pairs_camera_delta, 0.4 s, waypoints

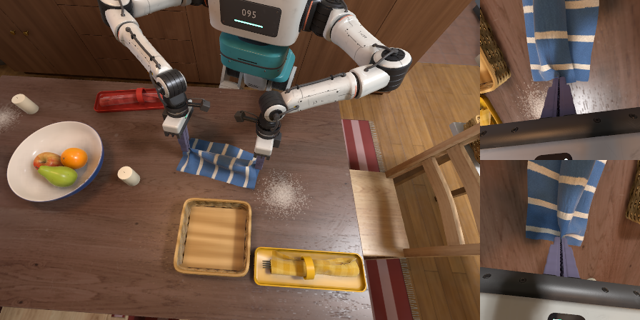R -194 -46 790, -6 60 80, -19 78 -59, 2. L 66 17 771, -6 59 80, 20 -78 59, 2. Base. Camera 754, 2 -43 -90

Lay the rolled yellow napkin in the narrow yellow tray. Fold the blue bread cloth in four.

R: position x=+2 y=+0 z=+15 rotation rx=+4.7 ry=+0.9 rz=-0.4 grip=-2 | L: position x=+3 y=-1 z=+11 rotation rx=+4.9 ry=+0.9 rz=-0.3 grip=-2
